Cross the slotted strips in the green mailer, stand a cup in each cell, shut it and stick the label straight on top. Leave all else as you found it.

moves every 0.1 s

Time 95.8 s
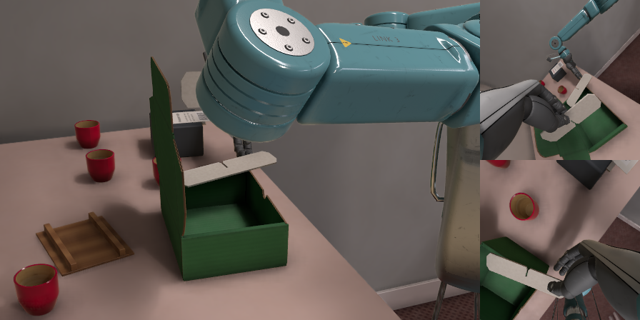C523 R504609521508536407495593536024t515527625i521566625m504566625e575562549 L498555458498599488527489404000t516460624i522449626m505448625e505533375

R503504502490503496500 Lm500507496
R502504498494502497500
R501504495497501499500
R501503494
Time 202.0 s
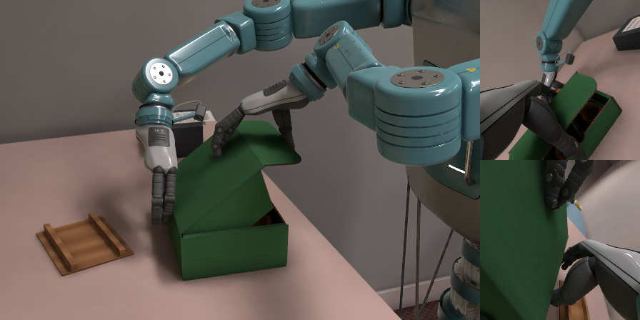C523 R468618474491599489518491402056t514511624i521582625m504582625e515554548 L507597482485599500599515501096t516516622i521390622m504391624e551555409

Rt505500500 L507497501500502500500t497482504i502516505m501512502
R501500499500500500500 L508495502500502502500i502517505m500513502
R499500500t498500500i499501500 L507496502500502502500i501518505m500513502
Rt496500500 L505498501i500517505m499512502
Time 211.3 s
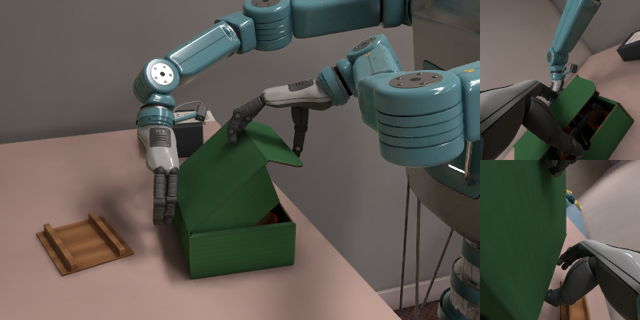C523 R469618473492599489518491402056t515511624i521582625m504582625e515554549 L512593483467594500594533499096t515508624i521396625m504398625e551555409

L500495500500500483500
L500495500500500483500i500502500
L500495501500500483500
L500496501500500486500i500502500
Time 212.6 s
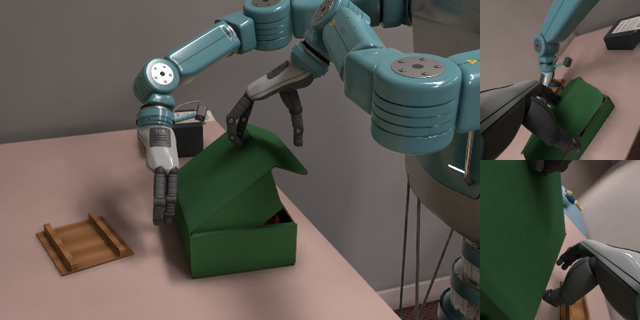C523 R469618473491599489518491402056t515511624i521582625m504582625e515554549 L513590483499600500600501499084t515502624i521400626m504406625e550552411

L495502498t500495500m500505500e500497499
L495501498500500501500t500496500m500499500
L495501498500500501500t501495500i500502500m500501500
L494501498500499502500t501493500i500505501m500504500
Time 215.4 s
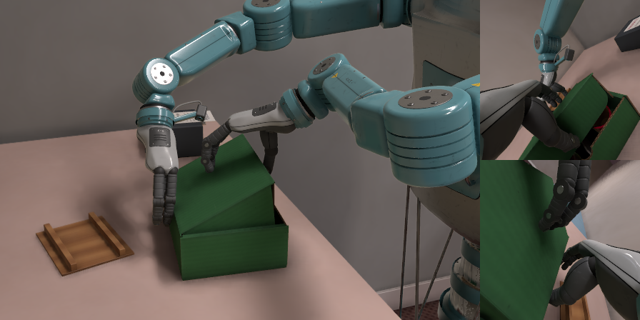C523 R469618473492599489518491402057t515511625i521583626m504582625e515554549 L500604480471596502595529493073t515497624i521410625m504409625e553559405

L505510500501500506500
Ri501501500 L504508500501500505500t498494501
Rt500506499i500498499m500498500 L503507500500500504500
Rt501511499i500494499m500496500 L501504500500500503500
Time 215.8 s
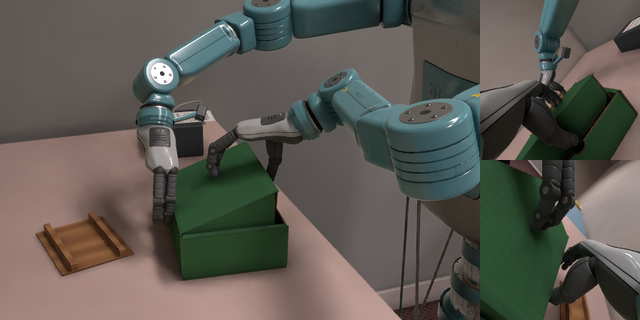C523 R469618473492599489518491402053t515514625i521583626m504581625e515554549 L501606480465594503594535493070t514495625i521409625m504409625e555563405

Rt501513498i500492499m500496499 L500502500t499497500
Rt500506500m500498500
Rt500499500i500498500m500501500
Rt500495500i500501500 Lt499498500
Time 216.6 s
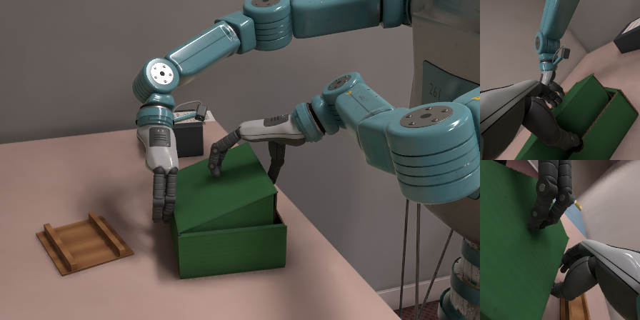C523 R469618473492599489518490402029t516528623i521573625m504573624e515554549 L502606480463593503593537493072t515496624i521409625m504409625e555564404

Rt501508499i500492499m500495500 L506498501500501503500
Rm500496500 L508498502500501501500
Rt500504500i500495500m500496500 L508499501499501497500e499495500
Rt500504500i500495500m500496500 L506502501499500493500t499499500e497492502
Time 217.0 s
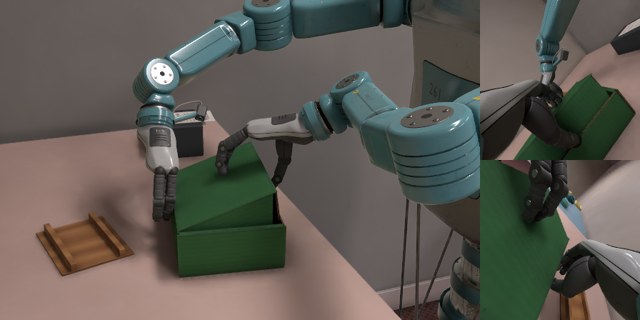C523 R469618473492599489518490402018t516534622i520567624m504568624e515554549 L505606481463593503593537492071t515495624i521409625m504409625e555564404

R498500500t499490502i501503501m500501501 L504505502499500489500t500501500
Ri501504501 L502506502500500491500
Rm500503501 L501503501t500502500i501502501m500501500
hold
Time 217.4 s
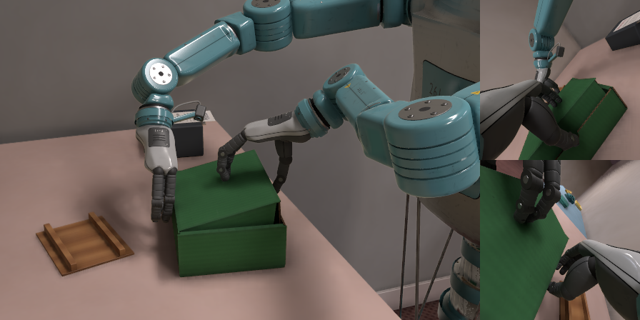C523 R468618473492599489518491402029t515525624i521569625m504569625e515554548 L506607481473596503596527492072t515496624i521409625m504409625e554562405

hold
L500500500
R499499500 L500501500500500499500
R497498500 L500502500500500498500
R496493499 L500504500499500496500i500502500
R496487499 L500506501499500493500
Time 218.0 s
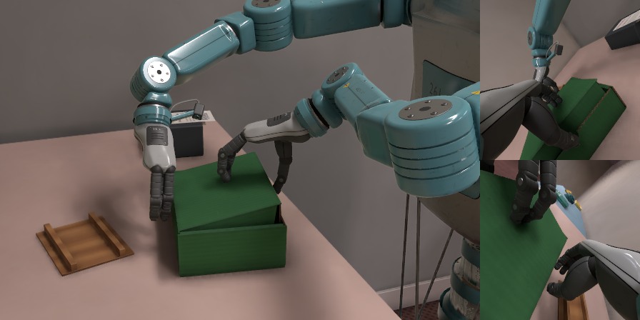C523 R467617473492599489518491402030t515525624i521569625m504569625e515554547 L506608481476597502597524492072t515497624i521410626m504409625e554562405

R496480502500501501500 L500507501499500491500
R497473507499502502500 L499508500499500491500
R500474517497505505500 L499507500499500492500m500501501
R504481529494508509500e503480558 L500506500500500495500i500499500
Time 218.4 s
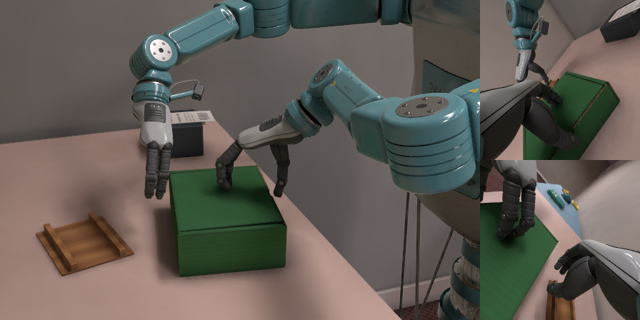C523 R466607476487598488515490402030t515525624i521569625m504569625e514548555 L507611481488599501599512492071t515497624i521411626m504410625e553562407

R509488539492510511500e510481569 L500505500500500497500
R513491547489512513500e519484574 L500502500
R515493553487514514500e527487573 L500498500500500498500
R516494556485515513500e534490568 L499491499499501497500
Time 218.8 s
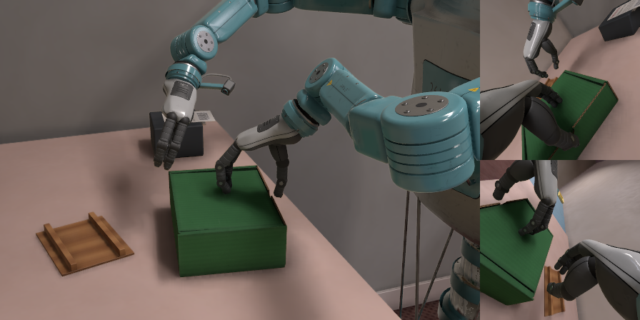C523 R470603495466591478500477403030t515525624i521569625m504569625e522540585 L507611481490600501599510492072t515497624i521410626m504410626e553562407

R517496555483514512500 L498483497499503496500
R517499554481514511500 L493480489500510497500
R515503554481514509500 L489484482500517498500m500499500
R514505553481514506500 L486488477499521499500e512483472
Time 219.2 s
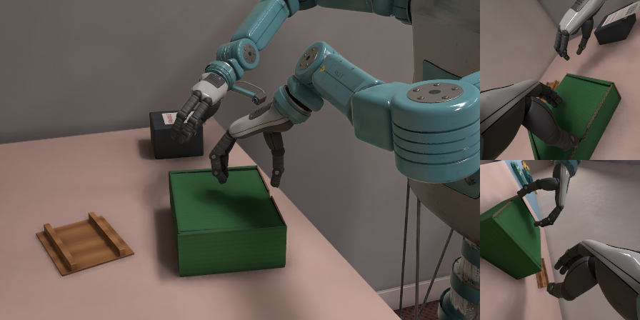C523 R476601518446577465486451414030t515525624i521569625m504569625e540545609 L504604477495600501597506478071t515497624i521410626m504410626e555556401

R513507552481513504500 L485491475499522499500
R514509551479512501500 L484492474499524499500
R515511552478511498500 L483492473499525498500
R517511553478511496500 L482492472499526498500
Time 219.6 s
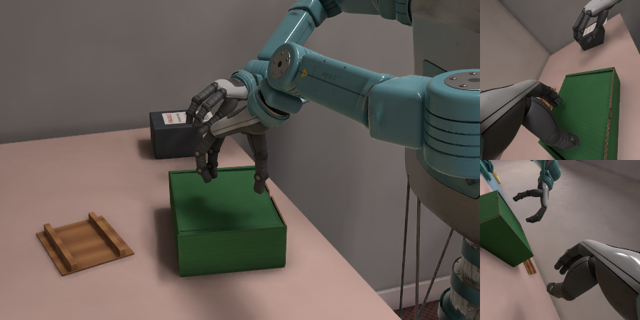C523 R481604537438565456475431432030t515525624i521569625m504569625e556549620 L499601468497600501587503451072t515497624i521410626m504410626e560550392

R517511554478511494500 L482492472499526499500
R518510554479510493500 L483492472499526499500
R518509554481509492500 L483492473499525499500
R517507553483509493500 L486493477499523499500
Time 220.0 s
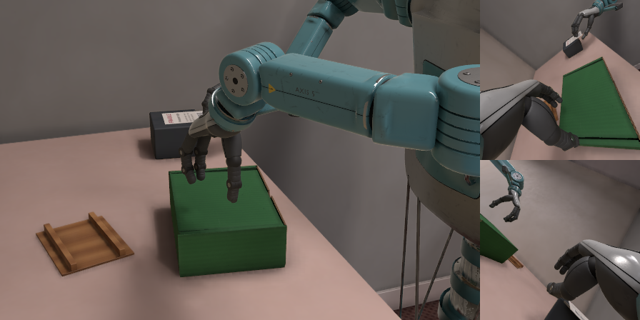C523 R488608559436556447460417461030t515525624i521569625m504569625e566549624 L491598456499600500563501423072t515497624i521410626m504410626e560550391

R517506552484508494500 L489494482499519499500
R513505545487507495500 L492496488500514500500
R509505536490505496500 L495498493500508500500
R503504522494504498500 L498499496500504500500
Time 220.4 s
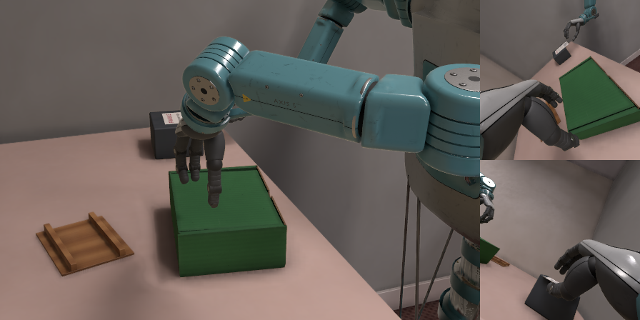C523 R495610581435549442449415485030t515525624i521569625m504569625e570548625 L487595449500600501542501409072t515497624i521410626m504410626e558551394

R499503511497502499500
R498502504
hold
hold
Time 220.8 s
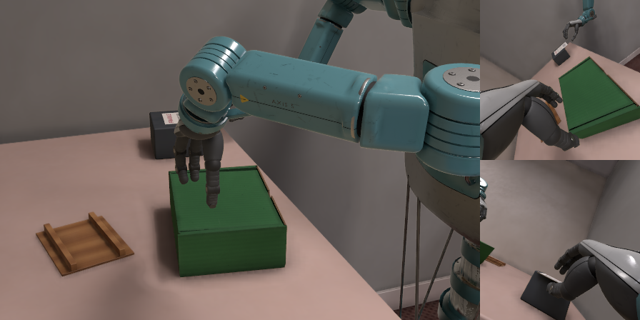C523 R495611584434548442448415489030t515525624i521569625m504569625e570548625 L487595449500600501541501409072t515497624i521410626m504410626e558551394

R496502499 Lt500499500m500501500
R493503498 Lt500493500i500506500m500507500
R489504497 Lt500489500i500511500m500512500
R486505497 Lt500489500i500510500m500512500
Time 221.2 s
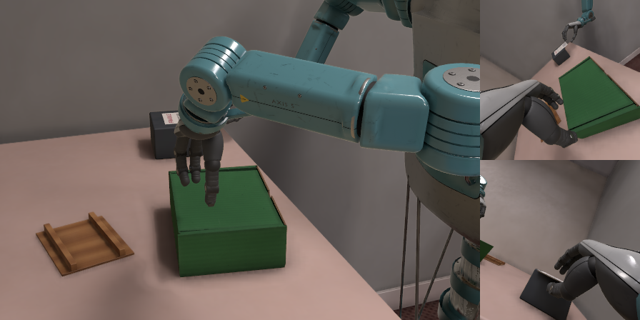C523 R491612583434548442448415489030t515525624i521569625m504569625e567550624 L487595449500600501541501409056t515489625i521418626m504418626e558551394

R483504496 Lt500490500i500511500m500513500
R483502496500501500500 Lt500490500i500512500m500513500
R486500497 Lt500491500i500511500m500506500
R490499498 Lt500492500m500505500
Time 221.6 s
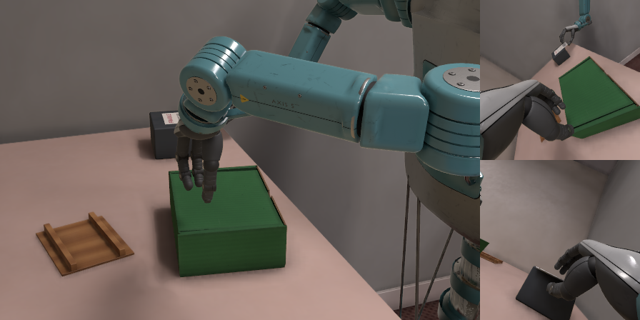C523 R485613582434548442448415489030t515525624i521569625m504569625e563552623 L487595449500600501541501409034t515479625i521430626m504431626e558551394

R494500499 Lt500496500
Lt500500499i500502499m500502499
Lt500498500i500501500
R500500500
hold
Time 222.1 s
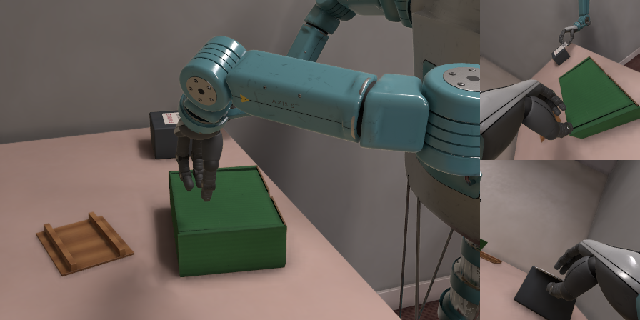C523 R484613581434548443448415489030t515525624i521569625m504569625e562552622 L487595449500600501541501409027t515475624i521433625m504433625e558551394

hold
hold
Rt500505500i500496500m500495500
hold
Ri500496500m500495500
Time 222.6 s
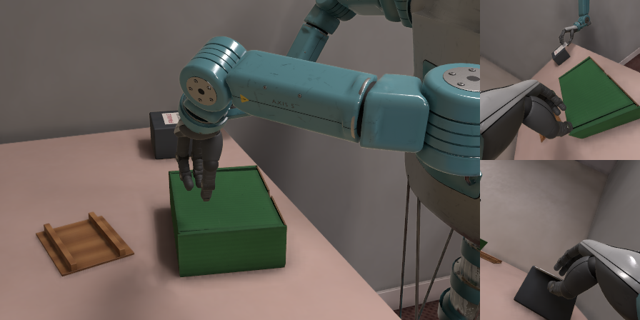C523 R484613581434548443448415489022t515529624i521566625m504565625e562552622 L487595449500600501541501409025t515473625i521433626m504433625e558551394

Rt500504500i500496500m500495500
Ri500496500m500495500
Rt500503500i500496500m500495500
Rt500503500i500495500m500495500
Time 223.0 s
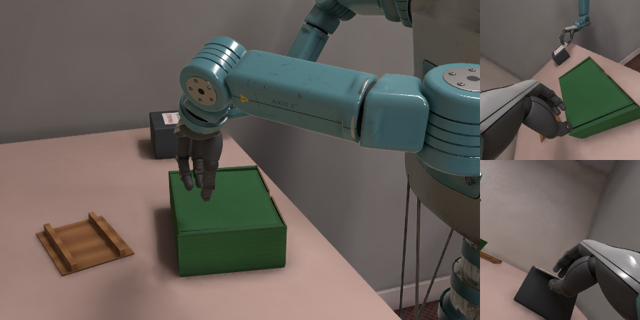C523 R484613581434548443448415489014t515532624i521562625m504560626e562552622 L487595449500600501541501409025t515473625i521433626m504433625e558551394

Rt500504500i500495500m500495500
Rt500504500i500495500m500499499
Rt500504500i500495500m500500499
Rt500504500i500495500
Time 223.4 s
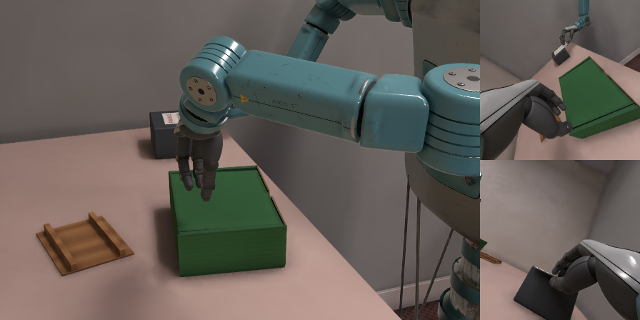C523 R484613581434548443448415489006t516537624i521555626m504559625e562552622 L487595449500600501541501409025t515473625i521433626m504433625e558551394

Rt500504500i500495500
Rt500504500i500496500
Rt500505500i500499500
Rt500503499i499496499
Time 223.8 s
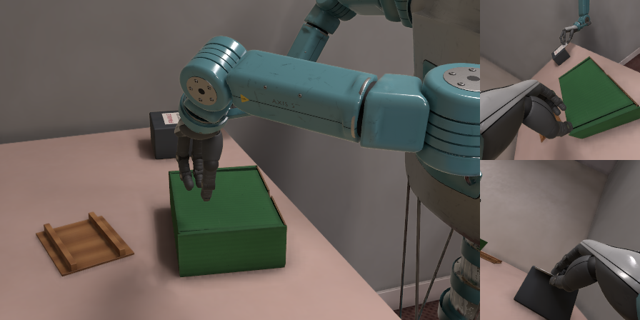C523 R484613582434548443448415489004t516538625i522554626m504559626e562552622 L487595449500600501541501409025t515473625i521433626m504433625e558551394

Rt500509497i499492497m500497499
Rt501513494i499488495m500495497
Rt501515494i499488495m500494498
R500500500i499488495
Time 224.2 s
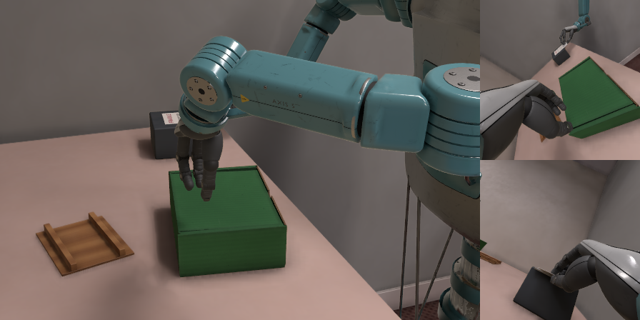C523 R484612581433547442449415489000t516541624i522552626m504558625e562552622 L487595448500600501541501409025t515473625i521433626m504433625e558551394

R501500500
R503497501
R506492501i498488495
R509486502
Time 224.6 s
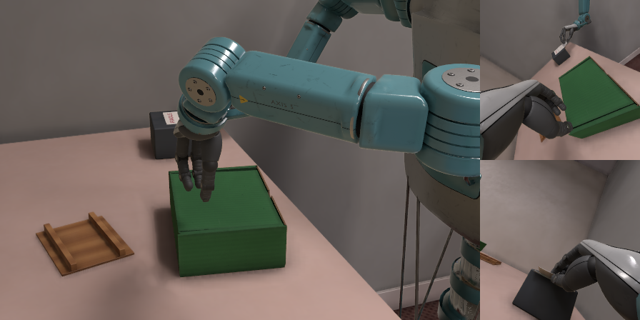C523 R485610582434548443448415489000t516543623i522552626m504557625e564551623 L487595449500600501541501409025t515473625i521433626m504433625e558551394

R510480502t500508497i498489495m500497498
R509475500t500505498i499491496m500498498
R508471497m500498499
R507472487
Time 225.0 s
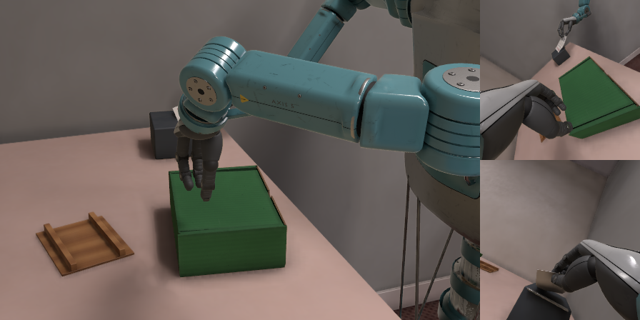C523 R488601582434548443448415489000t515542623i522551625m504556624e574546626 L487595449500600501541501409025t515473625i521433626m504433625e558551394

R506478471499500501500i499492497
R505485459499500502500
R505489453
R505492451500500502500
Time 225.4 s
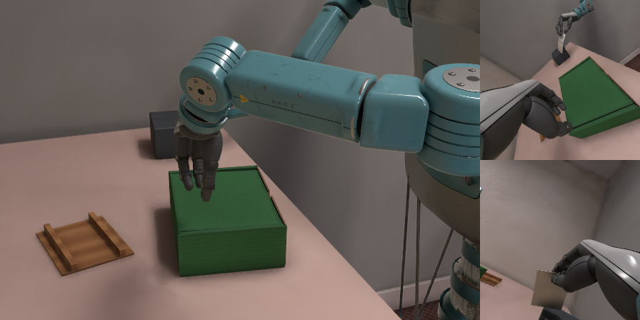C523 R491593564433546443450414490000t515542623i522551625m504556625e576544627 L487595449500600501541501409025t515473625i521433626m504433625e558551394

R505494450500501502500
R505495451
R505496451500500502500
R505497450499500502500t501507498
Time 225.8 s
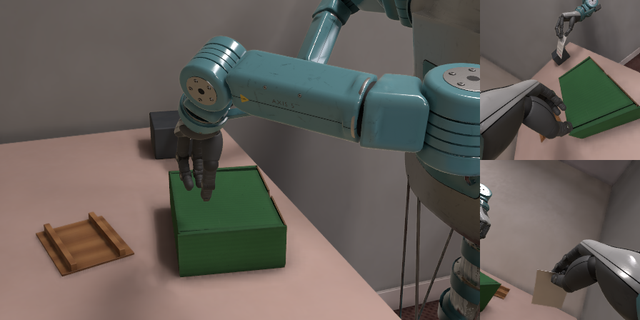C523 R493591546431545443452413490000t515542623i522551625m504556625e566548624 L487595449500600500541500409025t515473625i521433626m504433625e558551394

R505498450499500502500t501506498
R505498451
R505499451500501502500e459519474
R505499450e457519468
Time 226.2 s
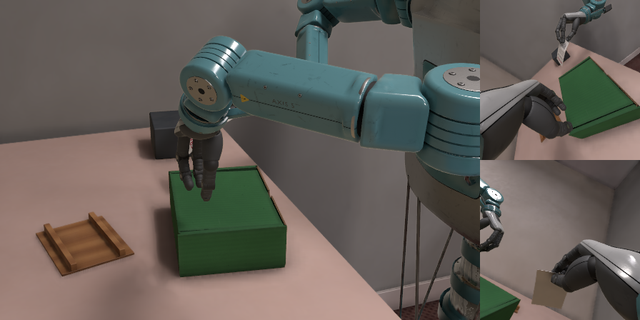C523 R495590522429542444454412492000t516542623i522551625m504556625e550556616 L487595449500600500541500409025t515473625i521433626m504433625e558551394

R505499450500501502500e459520464
R505499451e464521461
R506500451500501502500e467522457
R505501450
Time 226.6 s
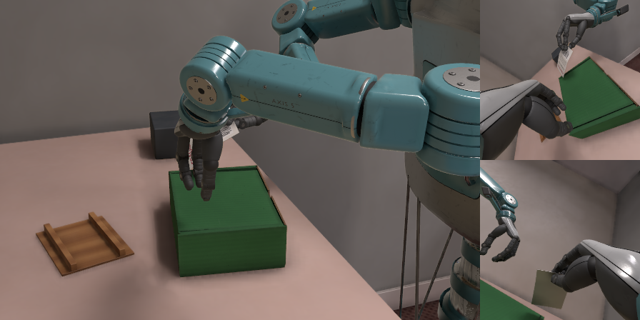C523 R497590501427540444456410492000t516542623i522551625m504556625e534565599 L487595449500600500541500409025t515473625i521433626m504433625e558551394

R505501450500500502500
R505501454
R505501459499500501500e486515458
R504501468499501501500
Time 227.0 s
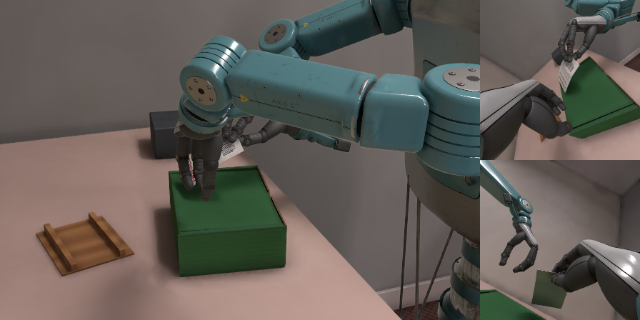C523 R499591482426539444458410493000t516542623i522551625m504556625e526573580 L487595449500600500541500409025t515473625i521433626m504433625e558551394

R502501478
R501502488
hold
hold
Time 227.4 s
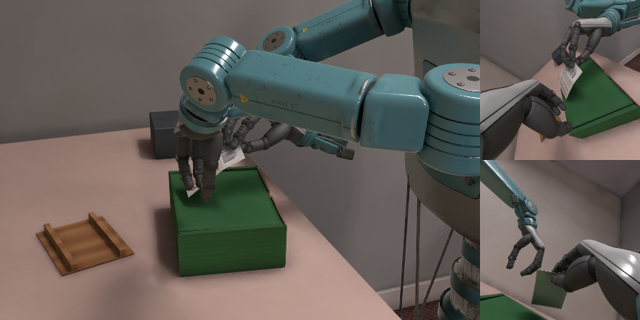C523 R499591478426538445458409494000t516542623i522551625m504556625e525576574 L487595449500600501541501409025t515473625i521433626m504433625e558551394

hold
R501502500498501500500
R501504500494502499500
R500508500490504498500
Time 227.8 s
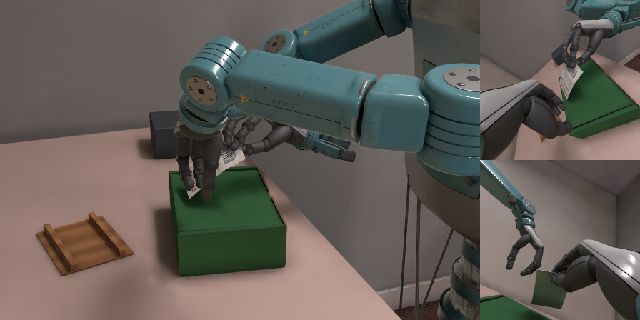C523 R500592478425536444457410500000t516542623i522551625m504556625e526578573 L487595449500600501541501409025t515473625i521433626m504433625e558551394

R500511500486505498500
R502514501485506498500 L500501502
R505516501487505498500e509519486 L499502505
R508518501493503499500e507514490 L498504514499501500500
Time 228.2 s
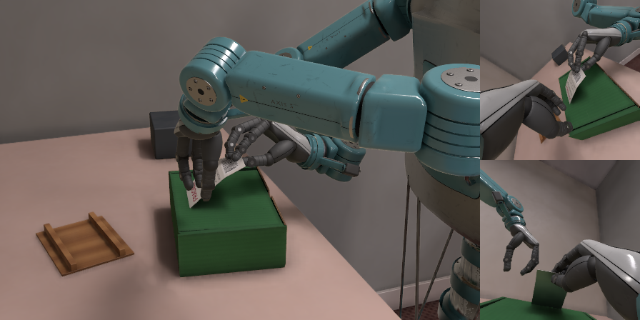C523 R500597478422528444455412518000t516542623i522551625m504556625e529586568 L487596449500600501541501409025t515473625i521433626m504433625e558551395

R510520501 L496505524499503500500
R509518502 L493507536500504500500
R506515501i498491496 L492510545500504500500e483502534
R504511501 L492514546500504500500e484502536
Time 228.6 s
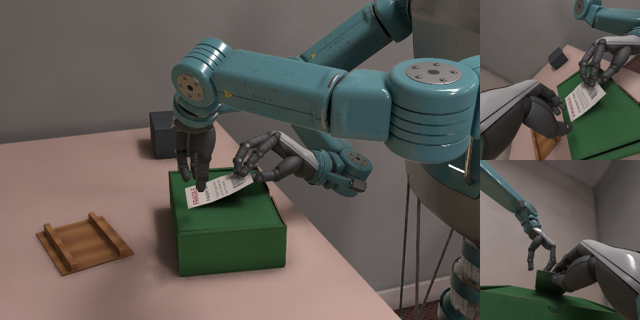C523 R504604479422527444455413520000t515542623i521551625m504556625e532590566 L484599463500600500536500407025t515473625i521433626m504433625e552552405

R503508501 L492516540500504500500
L495520524
R500501500 L498521510
L500518501500500501500
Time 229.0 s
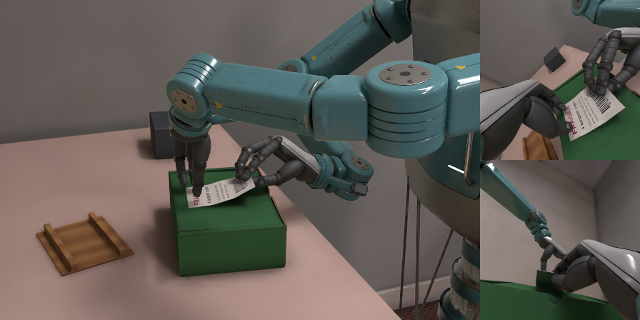C523 R505606479422527444455413520000t515541623i520551625m504556625e533591566 L482607475501600500533500406025t515473625i521433626m504433625e549555416

L500513499
L500508499
L500505500
Li500499500
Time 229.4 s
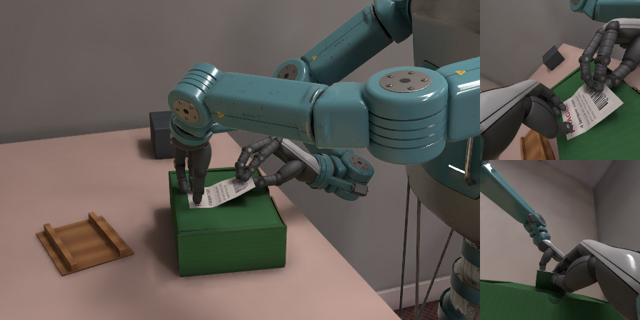C523 R505606479422527444455413520000t515541623i520551625m504556625e533591566 L482610474500600500533500406025t515473625i521434626m504433625e549557416

L500505500
hold
Rt501505499
hold
Lt500500499
